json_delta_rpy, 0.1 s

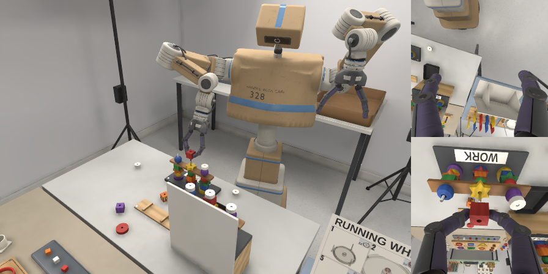R 397 -288 980, 38 -14 -91, 34 94 0, 24, tips 0 -21 146, 0 20 146. L 376 250 1237, 3 0 -100, -1 100 0, 126, tips 0 75 146, 0 -74 147. Base. Camera 1353 46 1630, -84 -24 -49, -28 96 1

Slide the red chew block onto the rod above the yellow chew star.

{"right": {"position": {"x": -0.2, "y": 0.2, "z": -9.3}, "grip": 0.08}}
